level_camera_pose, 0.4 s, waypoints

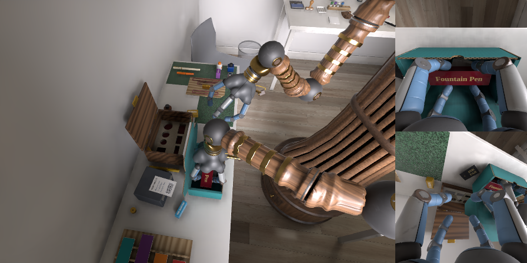R 78 642 551, -54 83 -12, -41 -39 -82, 70, tips 0 -45 179, 45 0 179, 0 45 179, -45 0 179. L 27 783 348, -7 100 1, 59 5 -80, 73, tips 0 47 178, 46 0 178, 0 -46 178, -47 0 178. Base. Camera 831, -2 82 57, 100 2 0
R520661388446583488459461418070t500500500i500500500m500500500r500500500 L507696337493600501559505420073t500500500i500500500m500500500r500500500 B500500500

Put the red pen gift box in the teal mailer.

R520660388446584488458461418069 L507694337493600501559505420074i501500500
